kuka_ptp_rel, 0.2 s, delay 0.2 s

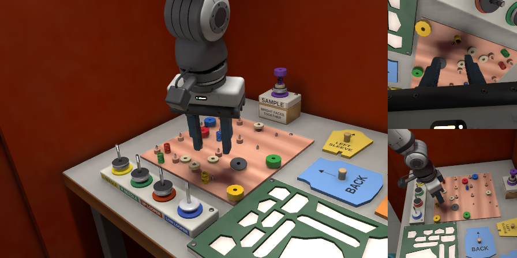R joints 17 32 122 11 17 -21, 516 -127 75, 17 1 -99, 11 99 3, 41. Torso joints 526. Base. Camera 7 -243 368, 86 25 -45, 23 -97 -9

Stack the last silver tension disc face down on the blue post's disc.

PTP_REL {A1 1.86, A2 2.84, A3 -2.26, A4 10.16, A5 -0.50, A6 -17.44}
